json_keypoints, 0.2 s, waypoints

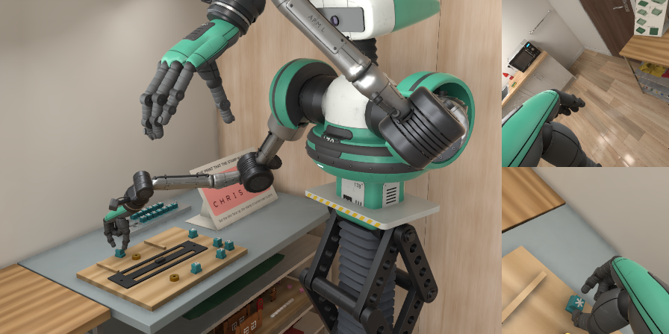R 445 -539 56, 0 0 -100, 47 -88 0, 15, tips 15 26 124, 15 69 126, 6 43 74, -10 40 66, -21 39 60. L 562 248 575, 0 0 -100, -100 0 0, 96, tips 15 12 123, 21 -106 124, 4 -106 125, -13 -107 122, -28 -104 102. Base. Camera 875 902 728, -51 -81 -29, -84 54 -3
{"right": {"points": [445.9, -539.8, 176.5, 437.2, -524.0, 56.6, 453.8, -554.9, 56.4], "thumb": [14.9, 25.9, 124.4], "index": [15.4, 68.7, 125.9], "middle": [5.8, 43.1, 73.7], "ring": [-9.9, 39.9, 66.0], "little": [-21.4, 38.8, 59.8]}, "left": {"points": [562.2, 248.5, 694.5, 503.9, 248.1, 574.6, 619.9, 248.2, 574.4], "thumb": [15.1, 12.0, 123.1], "index": [21.1, -105.7, 124.2], "middle": [4.0, -106.2, 125.3], "ring": [-12.5, -106.9, 121.5], "little": [-28.1, -104.4, 102.2]}, "base": [0.0, 0.0, 0.000]}

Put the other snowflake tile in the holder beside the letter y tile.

{"right": {"points": [446.2, -540.1, 164.5, 437.6, -524.4, 44.5, 454.2, -555.1, 44.4], "thumb": [14.8, 25.4, 124.5], "index": [15.3, 69.0, 125.7], "middle": [5.7, 43.2, 74.0], "ring": [-10.0, 39.8, 65.9], "little": [-20.8, 38.9, 59.2]}, "left": {"points": [562.0, 248.4, 694.6, 503.8, 248.0, 574.7, 619.8, 248.1, 574.5]}}
